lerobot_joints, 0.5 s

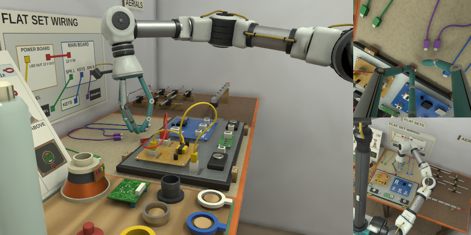R joints 120 18 -98 63 -69 95 -47, 668 2 783, -21 6 -98, 2 -100 -7, 20, tips 0 -7 200, 31 18 200, -6 4 200. Torso joints 117. Base. Camera 315 671 1042, 32 -90 -29, -94 -34 1
{"j1.pos": 119.5, "j2.pos": 17.7, "j3.pos": -98.3, "j4.pos": 63.2, "j5.pos": -68.7, "j6.pos": 95.1, "j7.pos": -46.7, "grip.pos": 11, "thumb_x.pos": 0.0, "thumb_y.pos": -6.7, "thumb_z.pos": 200.1, "index_x.pos": 30.7, "index_y.pos": 17.9, "index_z.pos": 199.6, "middle_x.pos": -5.5, "middle_y.pos": 3.6, "middle_z.pos": 200.2, "t1.pos": 116.6, "forward.pos": 0.0, "left.pos": 0.0, "turn_left.pos": 0.0}

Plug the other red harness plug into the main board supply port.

{"j1.pos": 115.8, "j2.pos": 17.5, "j3.pos": -94.2, "j4.pos": 57.5, "j5.pos": -65.6, "j6.pos": 101.0, "j7.pos": -88.3, "grip.pos": 11, "thumb_x.pos": 0.0, "thumb_y.pos": -6.2, "thumb_z.pos": 200.0, "index_x.pos": 31.0, "index_y.pos": 18.6, "index_z.pos": 200.3, "middle_x.pos": -4.4, "middle_y.pos": 2.9, "middle_z.pos": 199.8, "t1.pos": 116.4, "forward.pos": -0.1, "left.pos": 0.0, "turn_left.pos": 0.0}
